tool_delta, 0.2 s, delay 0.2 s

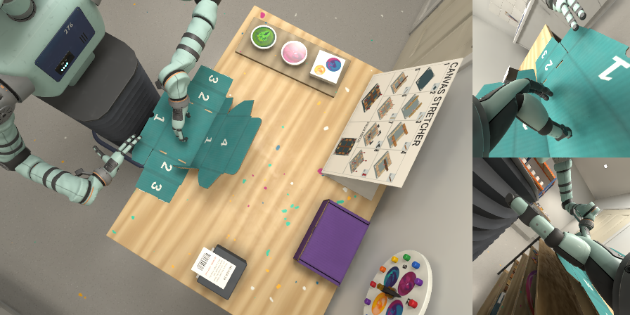R -372 1071 215, 32 87 37, 55 -49 68, 81, tips 103 15 34, 22 121 81, 4 129 86. L -168 1024 305, 22 98 0, 18 -4 98, 67, tips 13 0 104, 18 -79 105, 4 -80 105. Base. Camera 1902, 1 98 19, 100 -1 0

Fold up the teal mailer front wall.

R541508556489497506500t500500500i501501500m500500501 L488489524509509523501t500500500i500501500m500500500 B500500500
